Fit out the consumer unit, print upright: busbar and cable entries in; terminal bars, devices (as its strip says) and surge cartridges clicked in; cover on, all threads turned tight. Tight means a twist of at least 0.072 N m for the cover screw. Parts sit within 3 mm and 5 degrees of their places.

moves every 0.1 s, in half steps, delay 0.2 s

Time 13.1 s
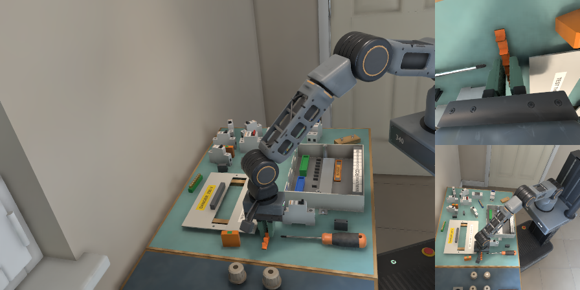C529 R507674436500600501405500532011e571574457

R530408529500496502500
R557422555500494500500
R578446577500492500500
R590472590500492498500
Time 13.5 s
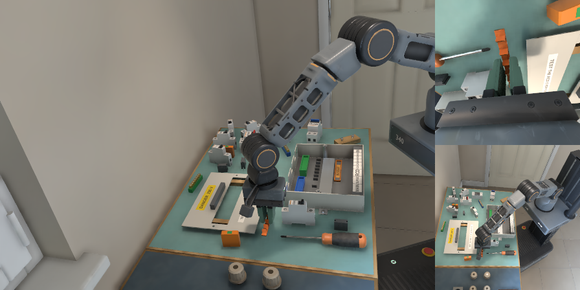C529 R509662438499600501405499531011e576563459

R594492593500492498500
R594500593
R596508593502496500500
R594514593
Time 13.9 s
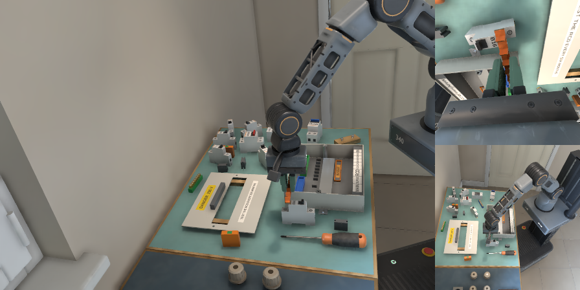C529 R527654456500600500403500525011e586545468

R594518593500500498500
R594522593500504498500
R592528592500508500500
R587534586502510500500
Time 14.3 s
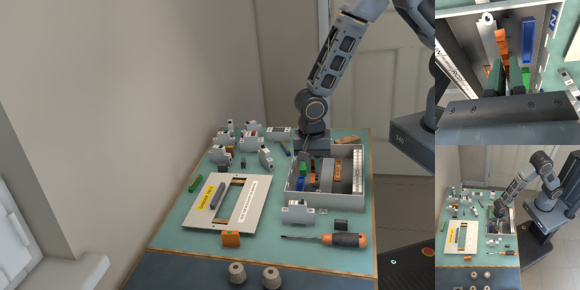C529 R547657475500600500403500524011e594537478

R567538566502508500500
R546538545500506498500
R523524521500504498500
hold
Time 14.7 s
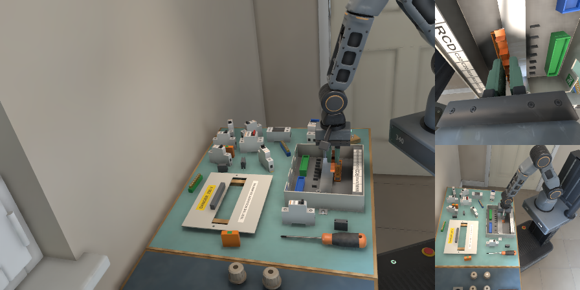C529 R565664492499600500404499529011e597535487

R500500502
hold
R498504500
R500520498502500502500
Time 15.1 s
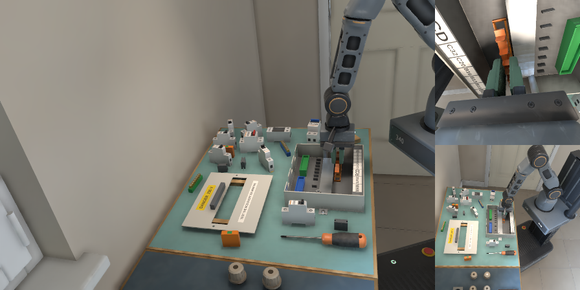C529 R568667495500600500405500531011e595537490

R500534498
R500532500
R500520502502500500500
hold
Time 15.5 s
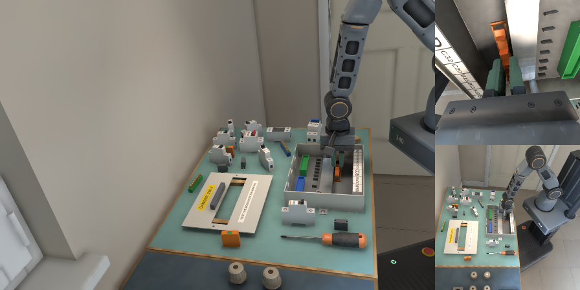C529 R568671495500600501405499531011e592539490

R498504500
hold
hold
R498500502500500502510
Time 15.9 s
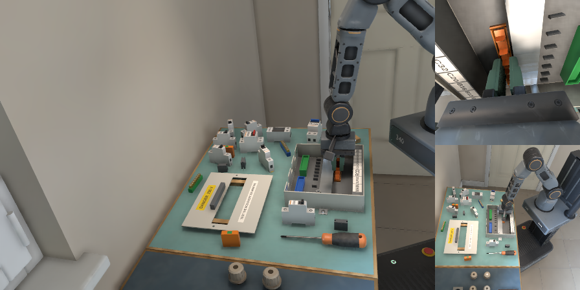C529 R568673495500600502405499531011e589541490

hold
hold
hold
hold
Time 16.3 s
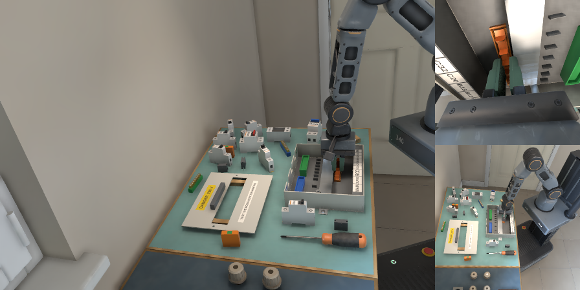C529 R568673495499600502405499531011e589541490

hold
hold
R500500500
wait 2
R499472488498492500510
R495448472498480500500
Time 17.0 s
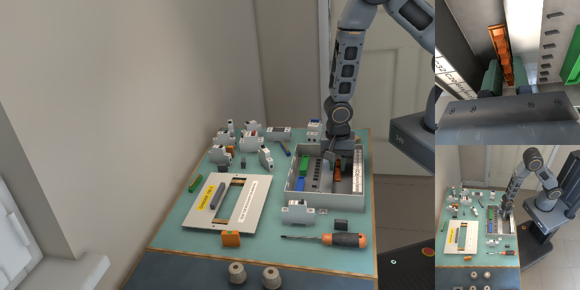C529 R568673495499600502405499531021e589541490

R489446445500458500500
R482462422500436498500
R479476408500426498500
R478484406500426500500
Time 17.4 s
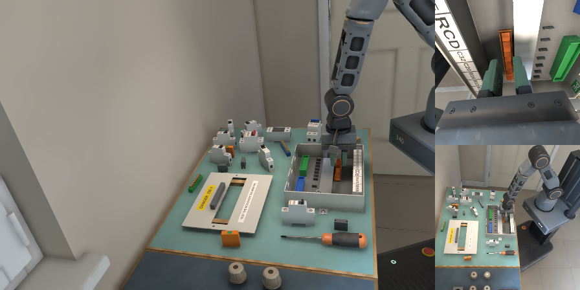C529 R567665489499600501401498515022e596536485

R480490404498426500500
R480494400498426498500
R477500398500426498500
R477504396500426498500
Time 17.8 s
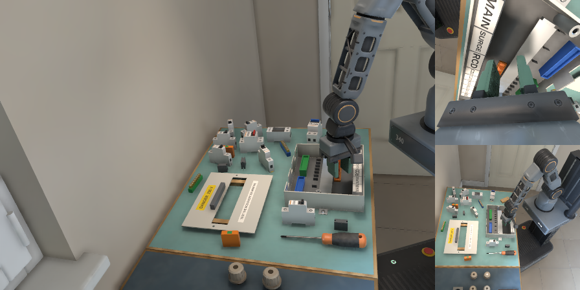C529 R562661469499600501408499462031e598534474

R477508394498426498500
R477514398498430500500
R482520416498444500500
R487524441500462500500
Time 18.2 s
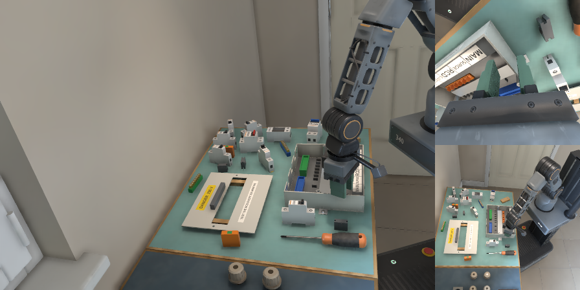C529 R558661447500600501441501419031e597538462

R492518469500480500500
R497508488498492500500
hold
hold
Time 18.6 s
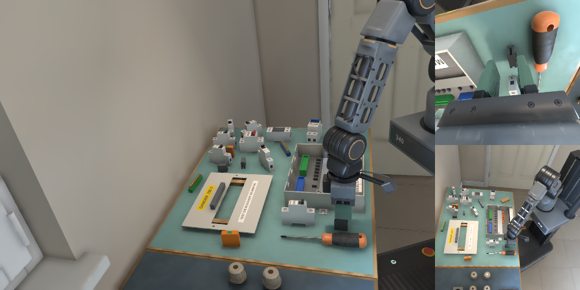C529 R555665434500600501468501405031e594543454

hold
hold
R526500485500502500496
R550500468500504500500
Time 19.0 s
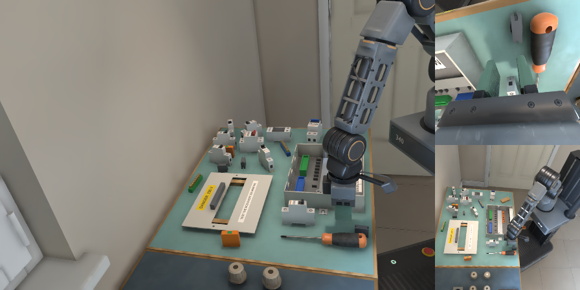C529 R554665434500600500469500405031e594543454

R560500460500506500500
R550500466
R530502480
R509500493500500498496
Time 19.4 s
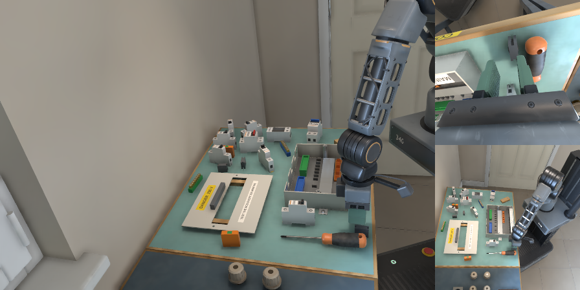C529 R563665428499600500466500406030e598542451

R500500500
R498500500500500500495
hold
R500500500
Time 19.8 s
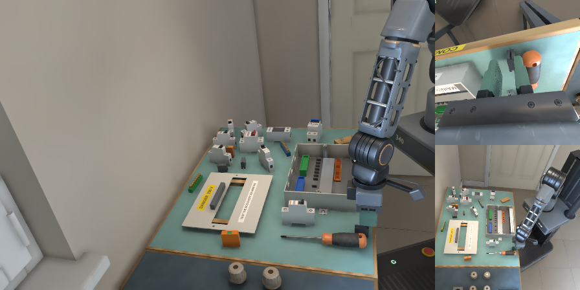C529 R566666425500600500466500406023e599541449

hold
hold
R499514494500502500500
R499530490
R499538492
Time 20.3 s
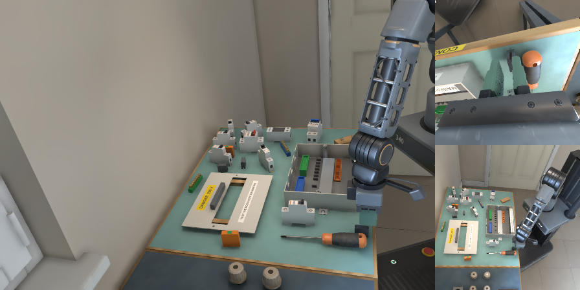C529 R566666425500600500466500406018e599541449

R498536498
R498522500
hold
hold
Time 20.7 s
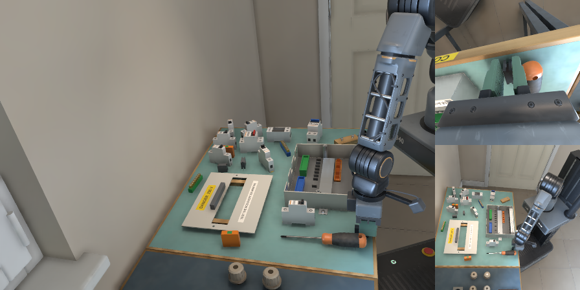C529 R566673424500600500465500406018e596546446

R502498502500500500495
hold
R500500500
hold
R500500500500500500496
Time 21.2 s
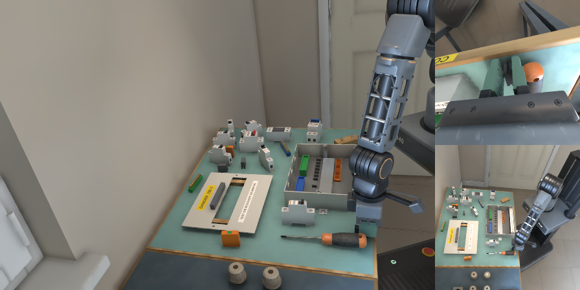C529 R566673424500600500465500406013e595547445

hold
R500500500500500500497
R500500500500500500497
R500500500500500500497
R500500500500500500497
R500500500500500500497
R500500500500500500497
R500500500500500500497
R500500500500500500505
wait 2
R500464500
R495428505500504500500
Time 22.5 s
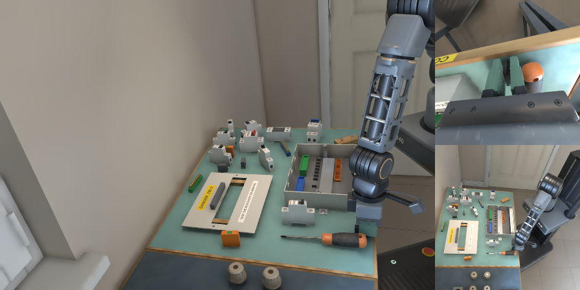C529 R566673424500600500465500406012e595547445

R475422529500528500500
R454438556500552500500
R438460572500568498500
R433476579500576500500
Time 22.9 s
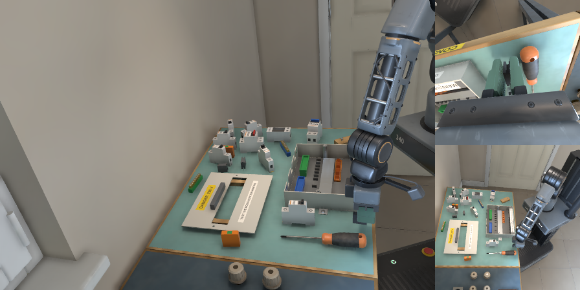C529 R564662426499600500458500409012e600540451

R430486583502578500500
R428490585502578500500
R426494586500578500500
R424496586500578502500
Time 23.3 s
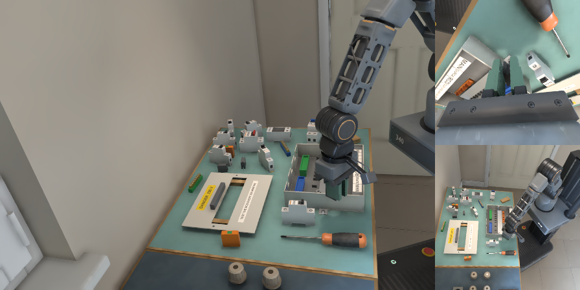C529 R550656443500600500417500444012e597537462

R424500588502578500500
R426506586502576500500
R442518568502558500500
R461524547500538502500
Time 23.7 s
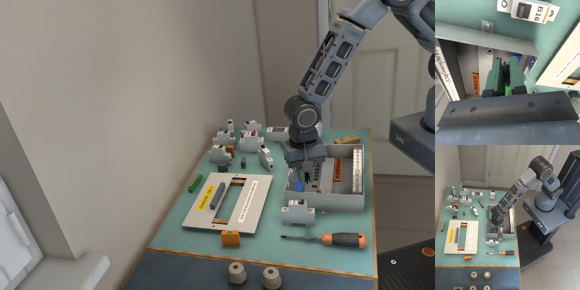C529 R535654462500600500400500499012e590541471

R483518522500520502500
hold
hold
R500500498
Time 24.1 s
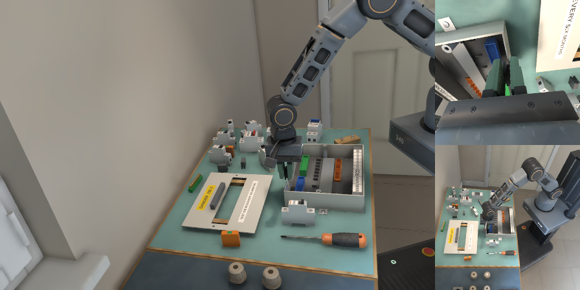C529 R526658473500600500405500531012e584547477

hold
R500504500500498500500
R500510500
R500520500
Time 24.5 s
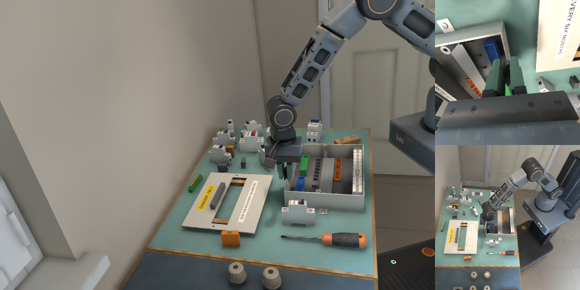C529 R526658472500600500405500531012e584547476

R500528500
R500532500
R500532500
R500524500
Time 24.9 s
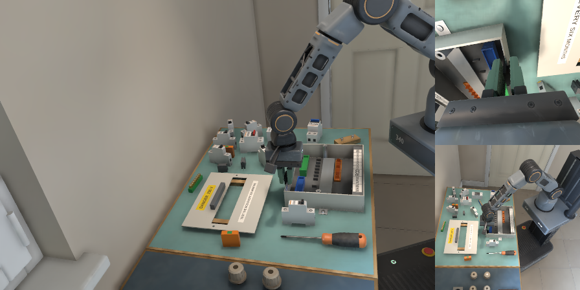C529 R526663472500600500405500531012e582549476

R500512500
R500508500
hold
hold
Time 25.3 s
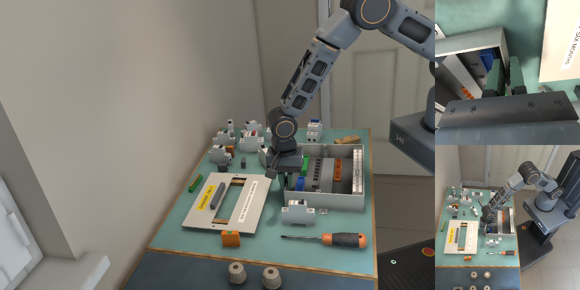C529 R526667472500600500405500531012e580551476

R500508500500500500510
R500508500500500500509
hold
hold
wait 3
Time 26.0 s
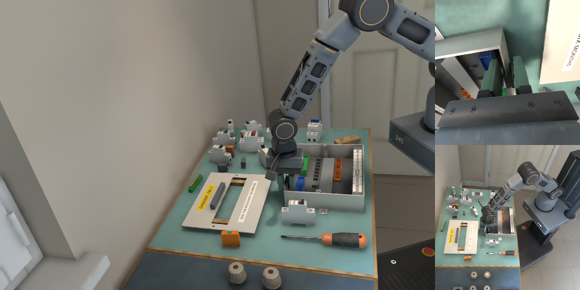C529 R526668472500600500405500531021e579552476

hold
R500464500
R497434504500500500509
R478436533500498500500
R458464568500496498500
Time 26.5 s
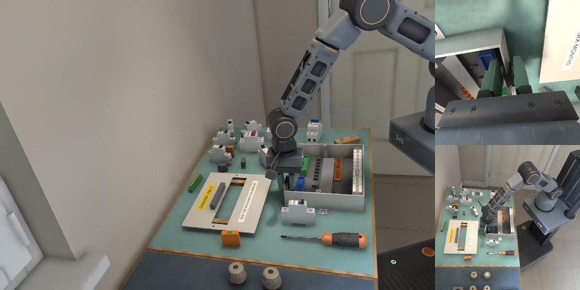C529 R526665472500600500405500531021e581550476

R442492590500494498500
R437512598500494500500
R436522601500492500500
R436526603500490500500
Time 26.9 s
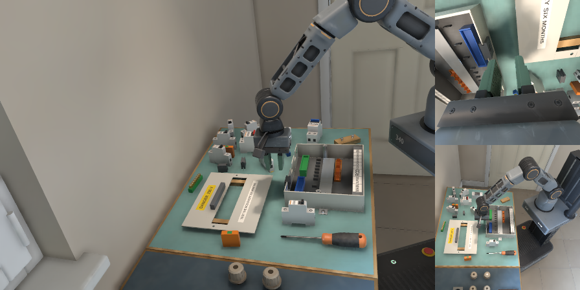C529 R518656485500600500404500528030e581550483

R436528603500490500500
R439528596502490502500
R451526579502490502500
R465520559500492500500
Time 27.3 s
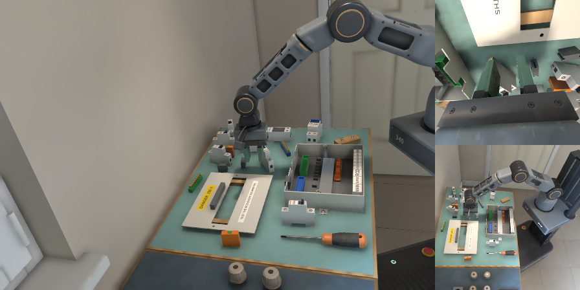C529 R504661506501600499402501522030e573564493

R480510531500496500500
hold
hold
R500500500
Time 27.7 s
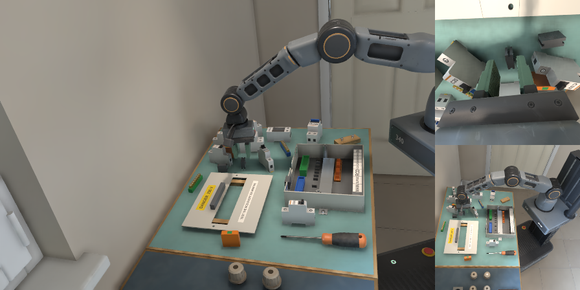C529 R497665519501600499401501516030e569577500

R500504500
R500520500
R498536500
R498542502
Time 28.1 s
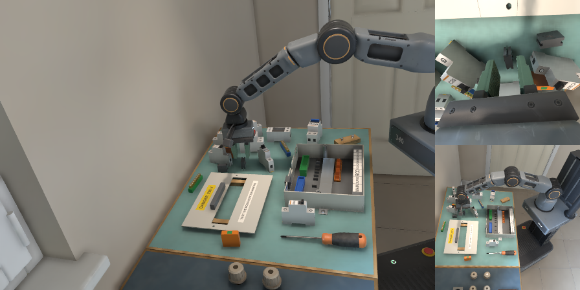C529 R496665519501600500401501516030e569577500

R498534502502500502500
R500520502
hold
hold
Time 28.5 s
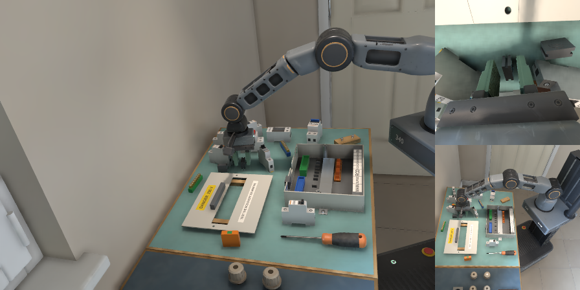C529 R496673520500600500401500516030e568582500

R500498500500500500495
hold
hold
hold
R500500500500500500495
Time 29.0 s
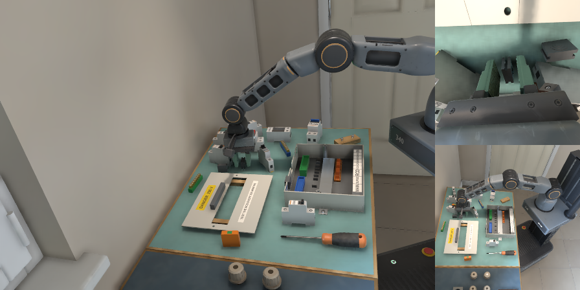C529 R496674520500600501401500516030e568583500

hold
R500500500500500500495
hold
R500500500500500500495
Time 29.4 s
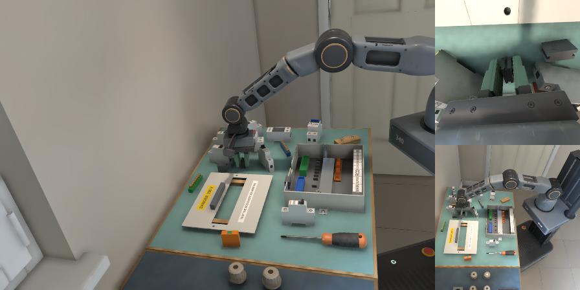C529 R496674520500600501401500516020e568583500

hold
R500500500500500500496
hold
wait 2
R500468500
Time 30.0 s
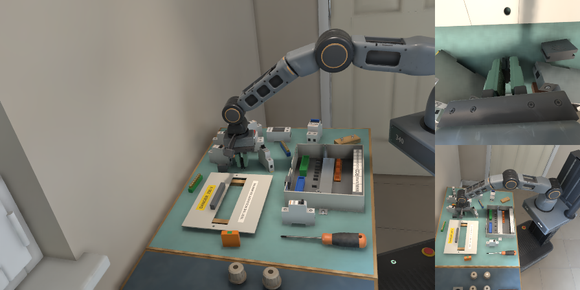C529 R496674520500600501401500516012e568583500

R502434500
R514408496
R531408490500502500500
R560428481500506500500
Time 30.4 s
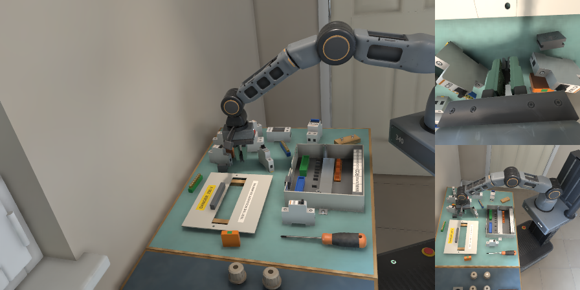C529 R497664520500600501401500516012e569578500

R591460473500510498500
R607484469498512498500
R609498469498512498500
R607512469500512498500
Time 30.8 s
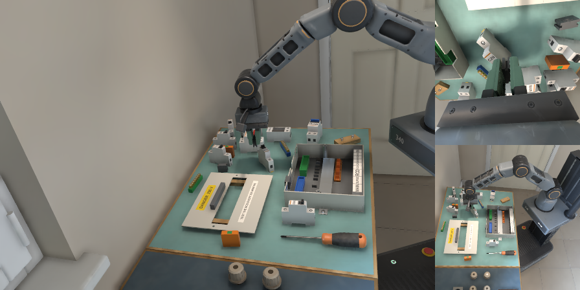C529 R511652515500600501402499521012e578557497

R601522470500512500500
R574530479500508500500
R545532488500504498500
R521524493500502498500
